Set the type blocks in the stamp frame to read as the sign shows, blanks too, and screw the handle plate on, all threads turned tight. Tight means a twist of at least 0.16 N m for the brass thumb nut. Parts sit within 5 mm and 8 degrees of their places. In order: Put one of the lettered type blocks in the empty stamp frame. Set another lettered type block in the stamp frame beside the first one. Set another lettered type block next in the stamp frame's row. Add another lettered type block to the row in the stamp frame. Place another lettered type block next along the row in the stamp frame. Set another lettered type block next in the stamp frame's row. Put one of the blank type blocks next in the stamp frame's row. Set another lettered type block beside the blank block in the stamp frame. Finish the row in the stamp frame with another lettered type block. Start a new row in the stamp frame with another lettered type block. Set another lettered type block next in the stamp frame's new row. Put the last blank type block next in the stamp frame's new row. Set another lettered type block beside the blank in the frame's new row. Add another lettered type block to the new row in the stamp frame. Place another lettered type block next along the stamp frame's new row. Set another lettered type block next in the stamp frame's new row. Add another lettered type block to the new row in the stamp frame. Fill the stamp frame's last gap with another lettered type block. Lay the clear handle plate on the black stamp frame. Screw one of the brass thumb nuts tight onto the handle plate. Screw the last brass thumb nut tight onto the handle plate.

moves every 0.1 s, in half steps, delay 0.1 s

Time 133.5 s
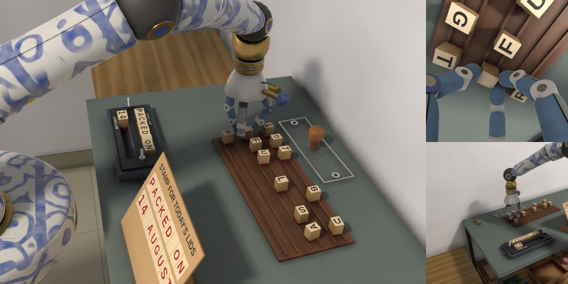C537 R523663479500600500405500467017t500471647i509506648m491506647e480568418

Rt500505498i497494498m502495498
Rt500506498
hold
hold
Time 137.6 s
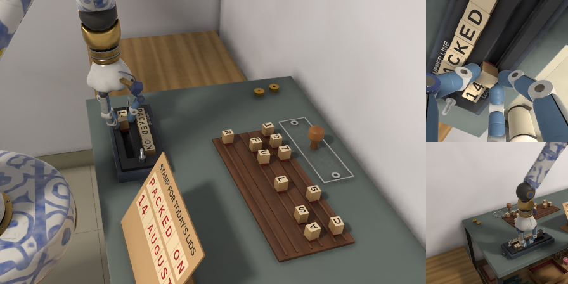C537 R454661483506600501405506470016t500471647i508504648m491504647e452540426

R503506504497500512500
R503504504498500513500
R503502504499500511500
hold
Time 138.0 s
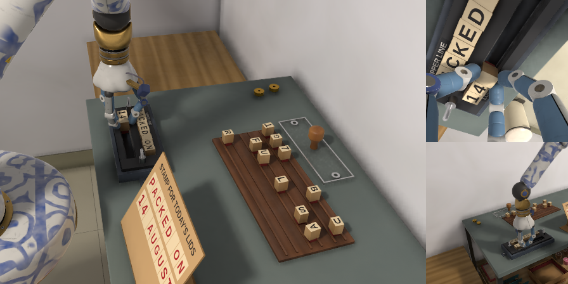C537 R454662484497600498405497470016t500471647i508504648m491504647e458544426

hold
hold
Rt500495500i503501500m497501500
hold
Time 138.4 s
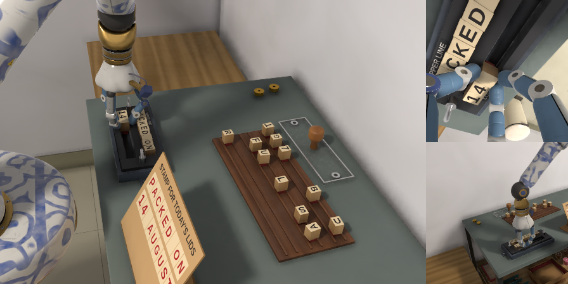C537 R455663484494600498405493470016t500471647i508504648m491504647e459545425

Rt500496499
Rt500495499i503502500m498502500
Ri501501500m497502500
Rt500496501
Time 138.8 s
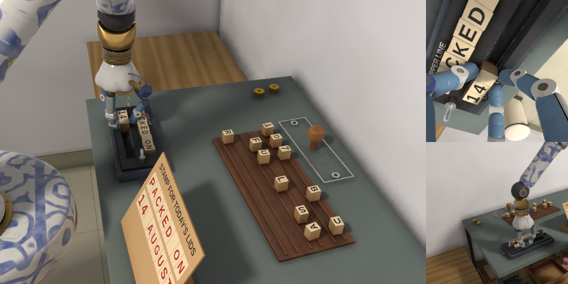C537 R455663484494600498405493470022t500467645i511506648m489505647e459545425

Rt500498502
Rt500502502
Rt500502502
hold
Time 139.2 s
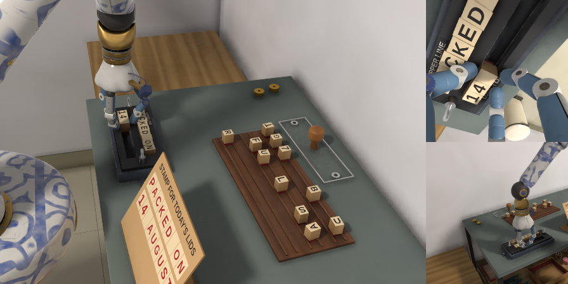C537 R455662484494600498405493470025t500467646i512506648m486507647e459545425

Rt500501501
Rt500499500
R500498500t500498499
R500490500t500497498
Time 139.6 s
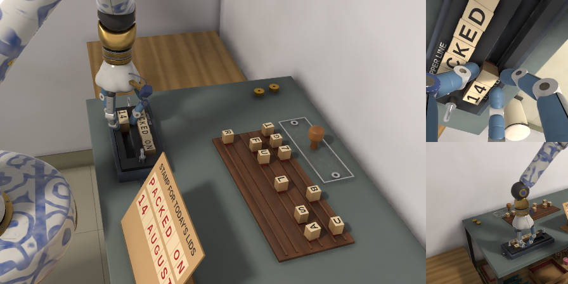C537 R455663484494600498405493470024t500469648i512506648m486507647e459545425

R504478497t500498499
R515462487498506499500t500500499
R534454477498514499500t500501500i501501499
R559462462500536500500i502502500
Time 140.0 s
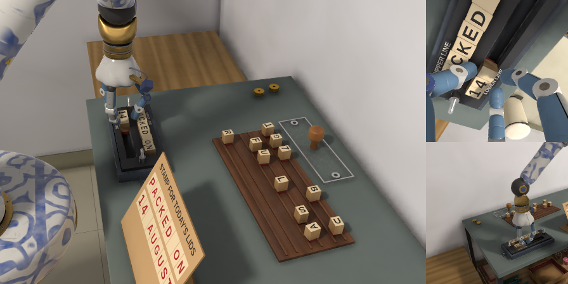C537 R456658483494600498404494472026t500466646i512506648m486507647e458543422

R577476448500558500500t500501501m500501500
R583486445501568498500i501501500
R581494444499572497500
R579500448498572499500i500500499
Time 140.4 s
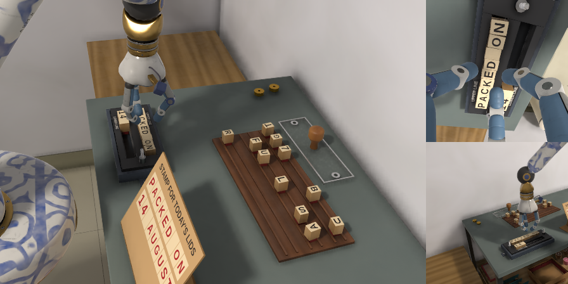C537 R472652473494600501401494510026t500467647i513508648m486508647e457537412

R579500448498572499500
R580500446496574498500
R580500446497574496500
R577500447499572497500
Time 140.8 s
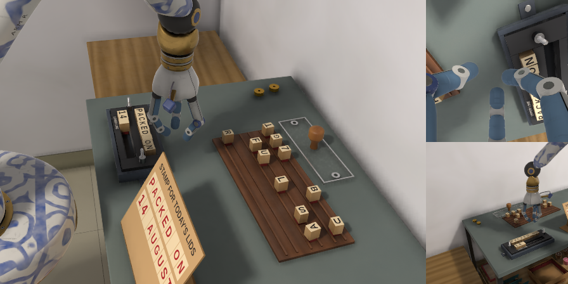C537 R489651461496600503422495562026t500467647i513508647m486508647e458536407

R577498447498572499500
R578500445496572498500
R578500445496572498500
R577500442498572499500
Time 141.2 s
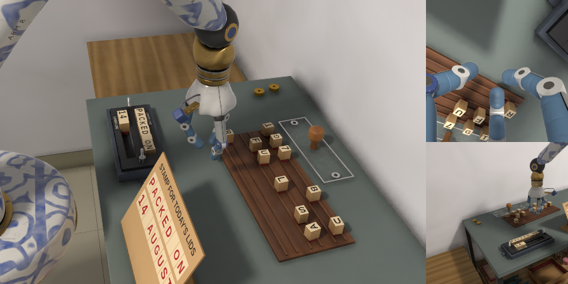C537 R504651450498600503460496592026t500468647i513508647m486508647e461538404

R575500443498572499500
R576500441498572499500
R576500440497572501500
R574500440497572501500
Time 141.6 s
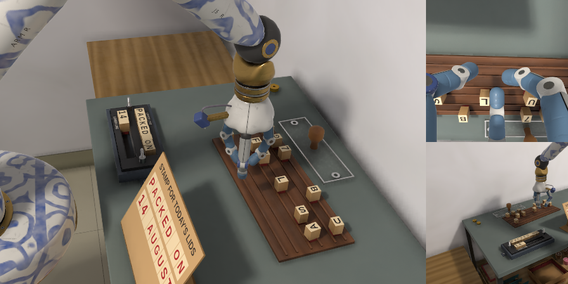C537 R522651437500600502515498599026t500468647i513508647m486508647e466541402

R572500440498572499500
R573500438498572499500
R574502436497570501500
R574510436497558501500
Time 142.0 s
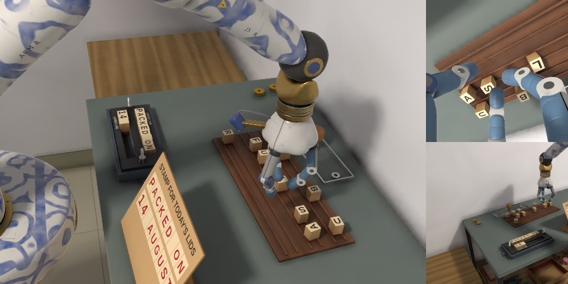C537 R540651422500600501570499571026t500468647i513508647m486508647e472548401

R567520441498540499500
R544528461499522497500
R519528485
R504518495
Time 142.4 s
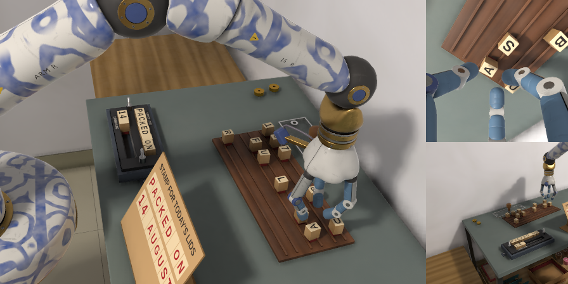C537 R553655410499600500590501544026t500468647i513508647m486508647e480559399

R500506500500500500500
hold
hold
hold
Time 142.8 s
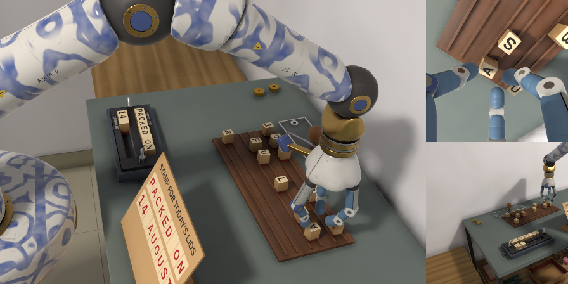C537 R554658409499600500590500544026t500468647i513508647m486508647e481560399

hold
Rt500499500i499499500m502499500
hold
hold
Rt500499500
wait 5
R501508498
R501518498
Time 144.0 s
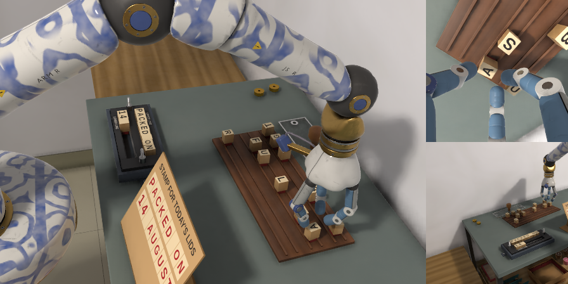C537 R554658409500600500590500544025t500466647i512507647m488507647e481560399

R500520500
R498516499
R498512499
R500508500
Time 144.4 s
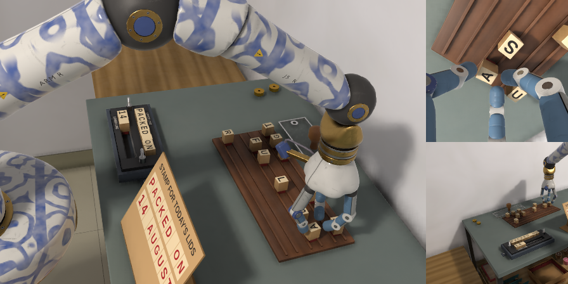C537 R554662409500600500590500544025t500466647i512507647m488507647e482562399

R500504500
hold
hold
Rt500506500i497499500m503498500
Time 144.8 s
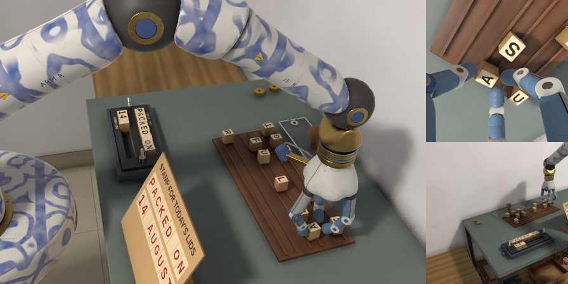C537 R554663409500600500590500544025t500466647i512507647m488507647e483562399

hold
hold
Ri498498500m502499500
Rt500503499i498498500m503498499
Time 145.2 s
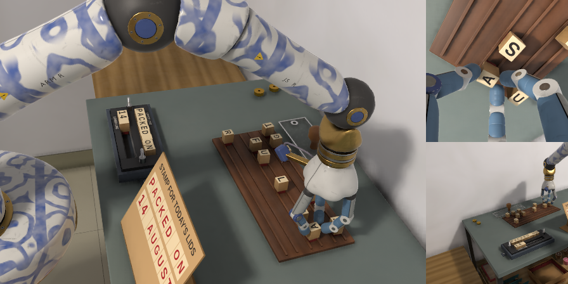C537 R554663409500600500590500544019t500471647i510506647m490506647e483562399

R500500500t500504498i498497500m504497499
hold
Rt500505498i498497500m503497498
Ri498496499m501497498
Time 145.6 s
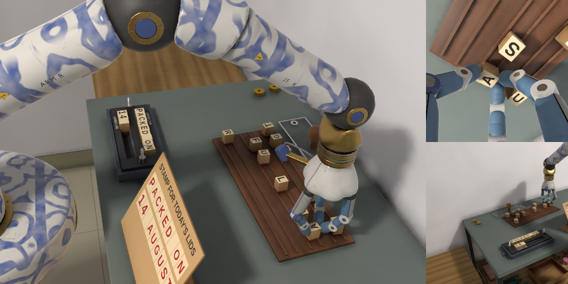C537 R554663409500600500590500544016t500471646i509506648m492505647e483562399

Rt500506499i497495499m499497499
hold
hold
R500488500
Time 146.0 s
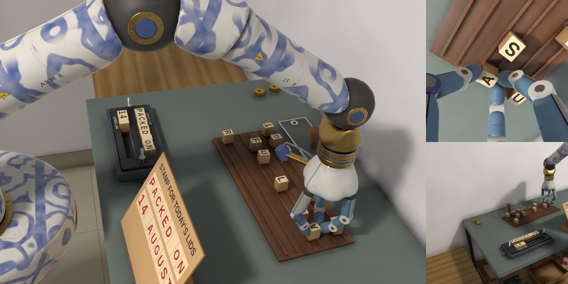C537 R554663409500600500590500544016t500471647i508505648m491505647e483562399

R499474502t500501499i501500499m500501500
R494452504i502500500
R481438511500494500500t500502499i503500500
R453440533500474500500t500504498i501498499m500499499
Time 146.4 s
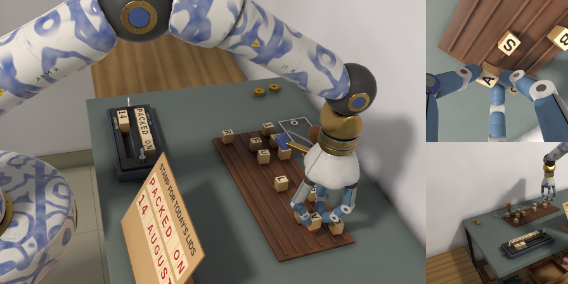C537 R553657409500600500590500544017t500471647i509506648m491506647e481559399

R426454551499454502500t500505498i500497498m500497499
R417472560496438503500t500506498i497495497m500496499
R418488558496428503500
R419496556496424503500
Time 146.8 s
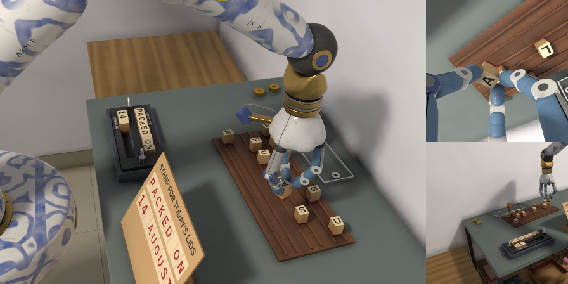C537 R538647421500600498567501575017t500472646i509506647m491506646e471546401

R419498556496424503500t500500501i497498500m501499500
R419500556496424503500i498498500
R419500556496424503500t500502502m502498500
R421498552496426503500t500504501i497496499
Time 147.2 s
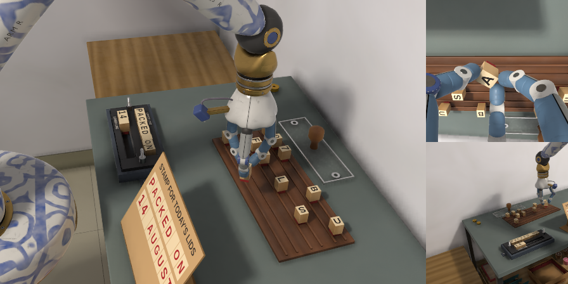C537 R520647433500600495514505599017t500470647i508505648m491505647e462538403

R420498554497426501500t500506499i496496498
R422500555497426501500t500505498i496495497
R420500554496426500500
R420500554496424498500
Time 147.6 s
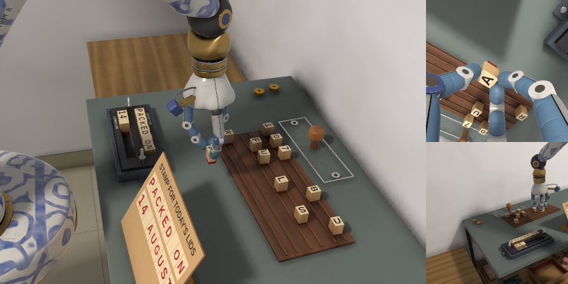C537 R502646446504600493458508590015t500471648i507505647m492505647e455533405

R420500554498426499500t500501498i500499499m499500499
R420500554498424499500t500500499i500498499m498501500
R420498554499424497500t500500499
R420498554499426497500t500502498i500496498
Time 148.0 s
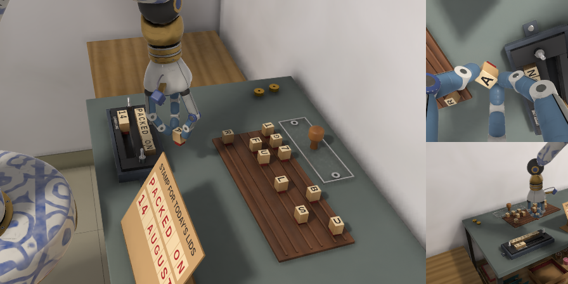C537 R485646458509599495415511552017t500469647i508505647m491505647e449530409

R421500552499426497500t500503498i499496498m501500500
R422504555501424498500t500506498i498495498
R420508554501428498500
R426526551501446498500
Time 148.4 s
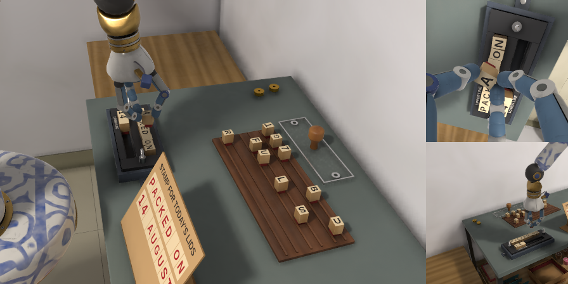C537 R467647471513599500401513497017t500470646i508504646m491505647e444529412

R433542545501464498500
R460544527502482501500t500502501i498499500
R487538509t500503501i497499500
R500522500t500503501
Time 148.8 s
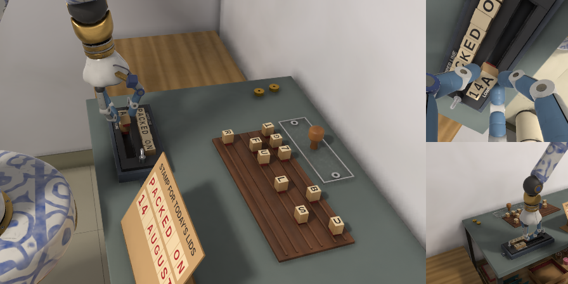C537 R456654479514599504405514474017t500470646i508505647m491506647e445533421

R500506500500500500500t500505500i497497499
Rt500506498i497496497m500499499
Rt500504498i498495498m500498499
hold
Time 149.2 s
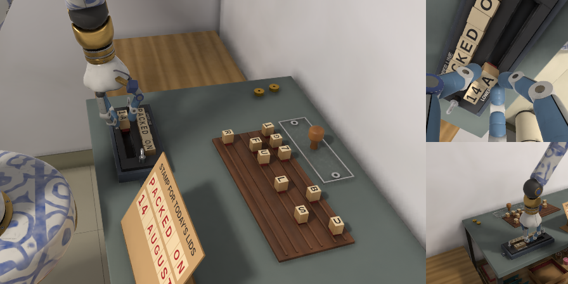C537 R455657479513599504405514474016t500472648i507506647m491506647e446534422

R500504500498494499500
R500510500497486496500
R500510500497486496500
R500508500498492499500
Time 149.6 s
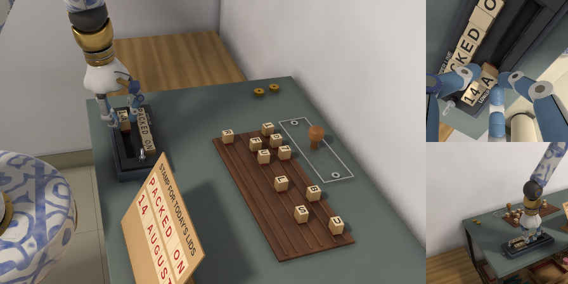C537 R456659479515599503407515467016t500471647i507505647m491505646e446535423

R500508500
R499506502
hold
R498502499
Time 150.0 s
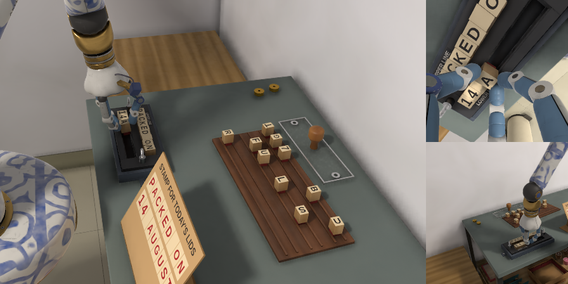C537 R455660479514599503407515465016t500471647i507505647m491505646e447536425

R500502500499500502500
R502504501499500506500
R503504504497500510500
R503506504497500512500
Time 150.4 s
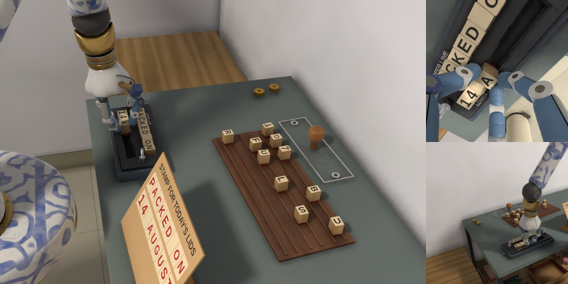C537 R455661479511599502407512465016t500471647i507505647m491505646e448537425

R503506504496500513500
R504504502498500513500
R504504502499500511500
hold
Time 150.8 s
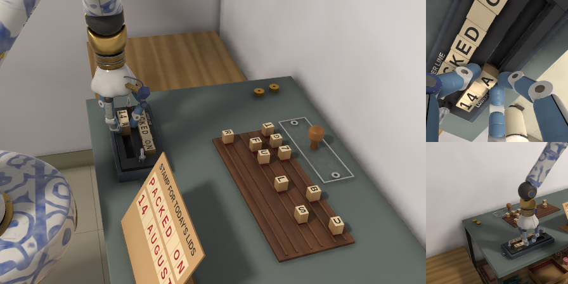C537 R456662480502600500406502465016t500471647i507505647m491505646e454540424

hold
hold
hold
Rt500495500i503501500m497501500
hold
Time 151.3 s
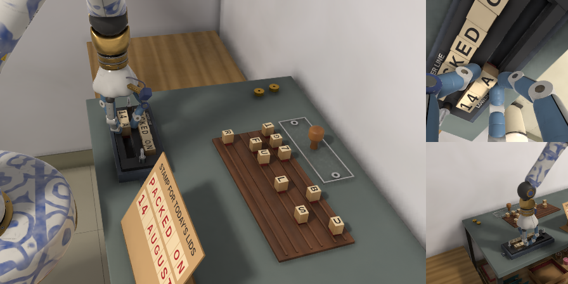C537 R456662480501600500406501465016t500471647i507505647m491505646e456541423

Rt500496499i503502500
Rt500498500i502502500m497502500
R500500500t500498500i503502500m499501500
Rt500498501i502501500
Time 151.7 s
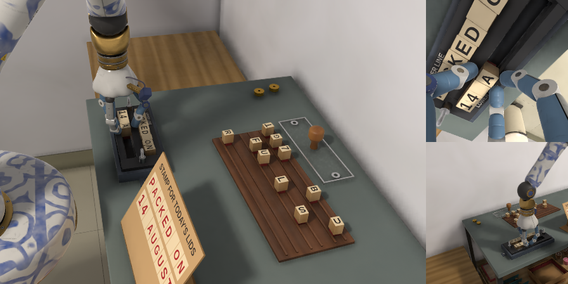C537 R456662480501600500406501465024t500467647i510507647m487507646e456541423

Rt500499501
hold
Rt500500501
Rt500500501
hold
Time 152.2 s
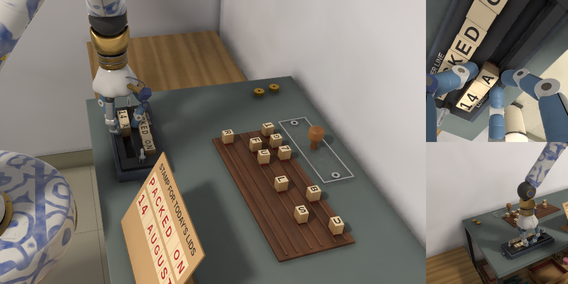C537 R456662480501600500406501465024t500467647i512508647m487507646e456541423

hold
Rt500499500
R500498500t500498499
R500488500t500497498
R504476497
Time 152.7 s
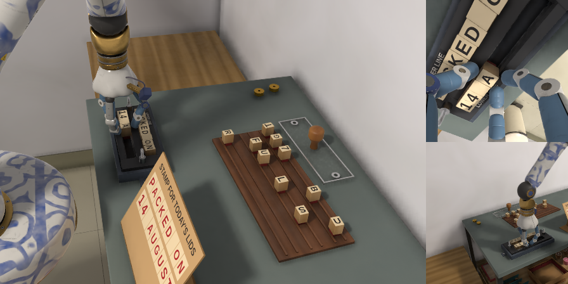C537 R456662480501600500406501465024t500468648i512508647m487507646e456541423

R518462486500504500500t500500499
R538454476500510500500t500502500i501500499
R563462462500522500500m499501500
R585478450500534500500
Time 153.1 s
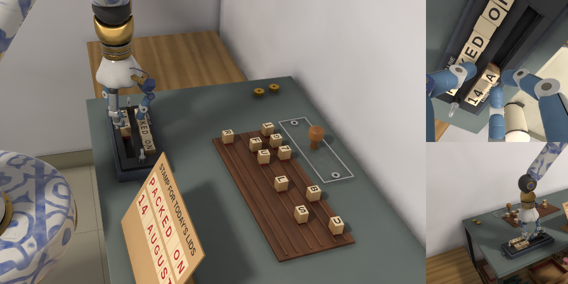C537 R459656478501600500405501467026t500465646i512508647m487507646e454537417

R592490445499542502500i501500500
R593496443499544502500t500501500
R589500446498544499500
R589500446498546499500i501500500
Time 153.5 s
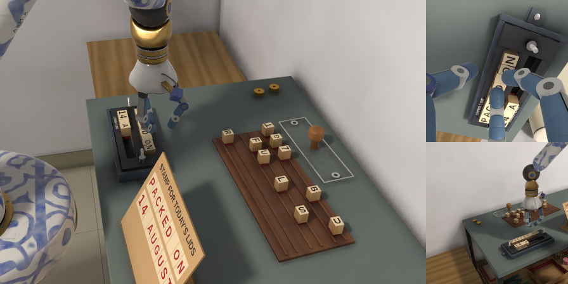C537 R480652465500600500400500498026t500467646i512508646m487508646e457536408

R589500446500546500500
R589500446500544500500
R591500447499544497500
R591500447499544497500
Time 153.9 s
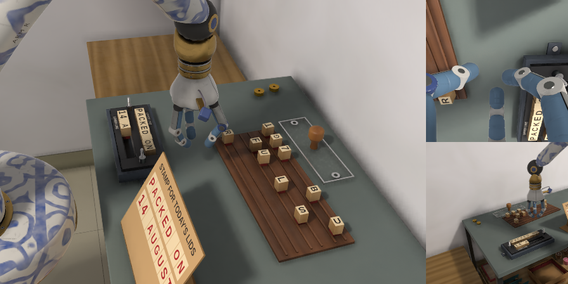C537 R499652453500600500405500532026t500468646i513508646m487508646e462538402

R590498444500544500500
R590500444500544500500
R591500447501544498500
R590500448499544497500
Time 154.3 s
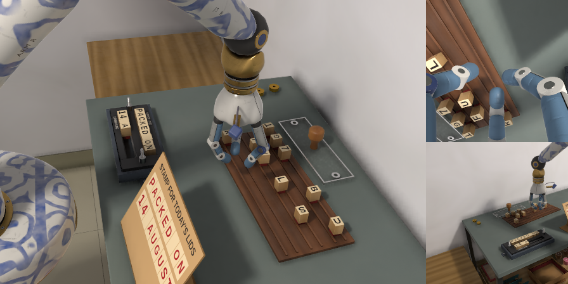C537 R520652440499600500422500562026t500468646i513508646m487508646e468543397

R590500444498546499500
R589500446500544500500
R591500447501544498500
R592502445501544498500
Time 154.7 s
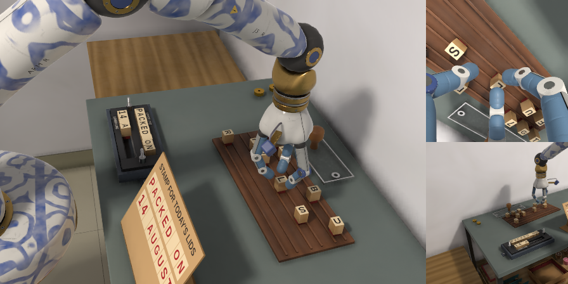C537 R539652428499600500447500585026t500468646i513508646m487508646e476551395

R588510448499534497500
R582518451498524499500
R553526470501514498500
R521530488
